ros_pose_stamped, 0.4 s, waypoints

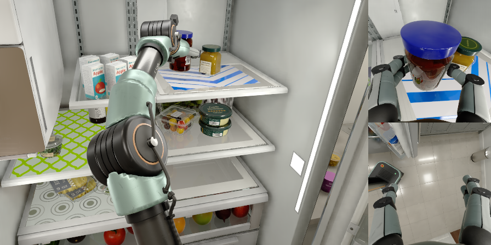R 311 -498 1341, 40 5 -92, 58 -78 21, 126, tips 0 -75 146, 12 74 147, -12 74 147. L 626 600 1475, 89 24 -39, 26 -96 0, 58, tips 0 34 145, 12 -39 146, -12 -42 146. Camera -136 171 1696, 78 42 -46, 49 -87 4
right_pose: {position: {x: 0.3108, y: -0.4978, z: 1.3413}, orientation: {x: 0.923, y: 0.326, z: 0.198, w: 0.045}}
right_gripper: {position: 0.1261}
right_thumb: {thumb_x: 0.0000, thumb_y: -0.0749, thumb_z: 0.1456}
right_index: {index_x: 0.0115, index_y: 0.0736, index_z: 0.1467}
right_middle: {middle_x: -0.0115, middle_y: 0.0736, middle_z: 0.1467}
left_pose: {position: {x: 0.6255, y: 0.6002, z: 1.4751}, orientation: {x: -0.827, y: -0.111, z: -0.546, w: 0.073}}
left_gripper: {position: 0.0575}
left_thumb: {thumb_x: 0.0000, thumb_y: 0.0343, thumb_z: 0.1449}
left_index: {index_x: 0.0115, index_y: -0.0389, index_z: 0.1463}
left_middle: {middle_x: -0.0115, middle_y: -0.0417, middle_z: 0.1465}

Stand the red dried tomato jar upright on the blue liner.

right_pose: {position: {x: 0.3094, y: -0.4986, z: 1.3414}, orientation: {x: 0.923, y: 0.325, z: 0.199, w: 0.045}}
left_pose: {position: {x: 0.6305, y: 0.6015, z: 1.4623}, orientation: {x: -0.827, y: -0.110, z: -0.546, w: 0.073}}
left_gripper: {position: 0.0426}
left_thumb: {thumb_x: 0.0000, thumb_y: 0.0074, thumb_z: 0.1366}
left_index: {index_x: 0.0115, index_y: -0.0141, index_z: 0.1413}
left_middle: {middle_x: -0.0115, middle_y: -0.0185, middle_z: 0.1425}
